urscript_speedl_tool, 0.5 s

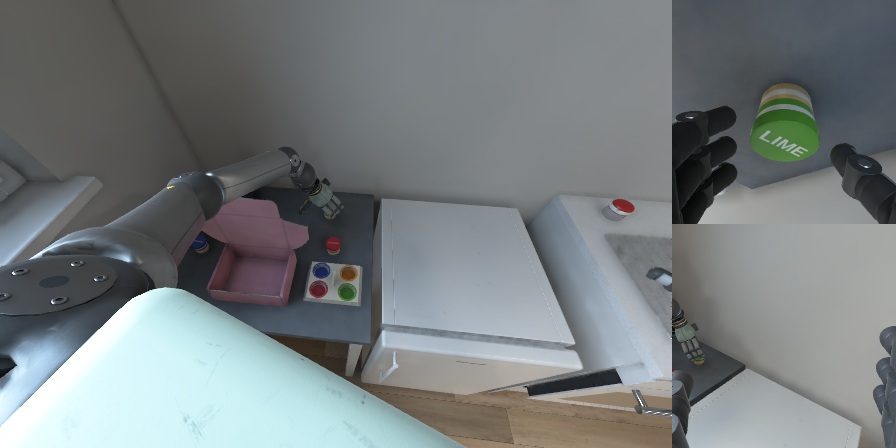R 536 321 193, -38 7 92, 89 -24 38, 126, tips 0 -75 145, 23 74 147, 0 74 147, -23 74 147. L -29 734 658, 31 91 29, -69 0 73, 67, tips 0 43 145, 23 -42 147, 0 -42 147, -23 -42 147. Base. Head 26 52. Camera 785, 0 79 61, 100 0 0

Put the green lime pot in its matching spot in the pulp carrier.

speedl(in_tool([0.000, 0.000, -0.001, 0.00, 0.00, 0.00]), a=5) # right
rq_move(0) # right
set_thumb([0.000, 0.000, 0.000]) # right
set_index([0.000, 0.000, 0.000]) # right
set_middle([0.000, 0.000, 0.000]) # right
set_ring([0.000, 0.000, 0.000]) # right
speedl(in_tool([0.009, -0.001, 0.038, 0.00, 0.00, 0.00]), a=5) # left
rq_move(122) # left
set_thumb([0.000, 0.004, 0.000]) # left
set_index([0.000, 0.000, 0.000]) # left
set_middle([0.000, 0.000, 0.000]) # left
set_ring([0.000, 0.000, 0.000]) # left
set_base([0.000, 0.000, 0.000])
set_head([0.00, 0.00])
